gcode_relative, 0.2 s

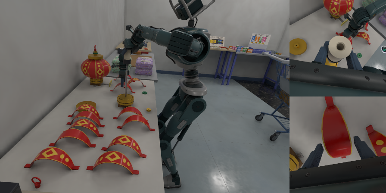R 466 -103 833, 0 0 -100, -3 -100 0, 76. L 423 115 1119, 43 -61 -67, -81 -58 1, 40. Base. Camera 331 1190 1319, -3 -91 -41, -100 0 8

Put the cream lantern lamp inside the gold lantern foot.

T1 G91 G1 X0.0 Y-0.2 Z-0.8
T2 G91 G1 X0.2 Y0.1 Z-1.1 A0.0 B0.0 C0.0 S34.5
